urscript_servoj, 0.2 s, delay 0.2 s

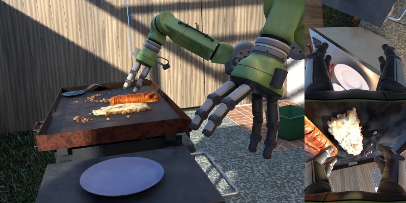R joints 23 -5 72 55 50 -111 -60, 613 -364 976, 53 2 -84, 19 97 14, 104, tips 18 -60 147, 18 60 147, -18 60 147, -18 -60 147. L joints 16 -30 81 82 46 -128 48, 509 316 999, 48 13 -87, -82 -27 -50, 126, tips 18 74 147, 18 -74 147, -18 -74 147, -18 74 147. Torso joints 677. Camera 726 837 1212, -15 -96 -24, -98 17 -8
servoj([0.4067, -0.0933, 1.2554, 0.9547, 0.8660, -1.9451, -1.0462]) # right
rq_move(44) # right
set_thumb([0.018, -0.060, 0.147]) # right
set_index([0.018, 0.060, 0.147]) # right
set_middle([-0.018, 0.060, 0.147]) # right
set_ring([-0.018, -0.060, 0.147]) # right
servoj([0.2758, -0.5309, 1.4168, 1.4233, 0.8106, -2.2380, 0.8399]) # left
rq_move(0) # left
set_thumb([0.018, 0.074, 0.147]) # left
set_index([0.018, -0.074, 0.147]) # left
set_middle([-0.018, -0.074, 0.147]) # left
set_ring([-0.018, 0.074, 0.147]) # left
set_torso([0.677])

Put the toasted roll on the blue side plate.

servoj([0.5772, 0.1116, 1.0923, 0.8496, 0.8987, -1.8848, -1.3951]) # right
rq_move(43) # right
set_thumb([0.018, -0.061, 0.147]) # right
set_index([0.018, 0.061, 0.147]) # right
set_middle([-0.018, 0.061, 0.147]) # right
